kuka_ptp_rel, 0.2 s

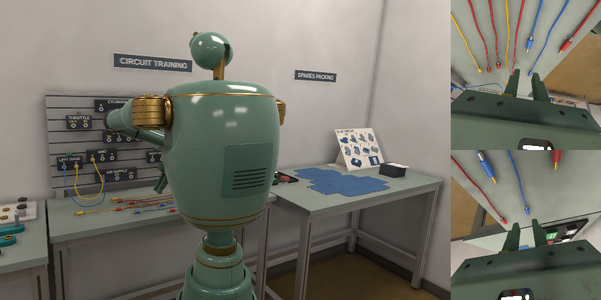R joints 101 45 -134 126 -149 105 -34, 333 -324 80, 1 -51 -86, 100 0 1, 26. L joints 87 13 -114 111 -143 122 -28, 326 122 81, -1 51 -86, -100 -3 0, 26. Torso joints 353. Base. Camera -888 530 523, 84 -51 -20, -51 -86 5

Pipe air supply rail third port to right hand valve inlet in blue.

SET_base({forward 0.0, left -24.8, turn_left -0.06})
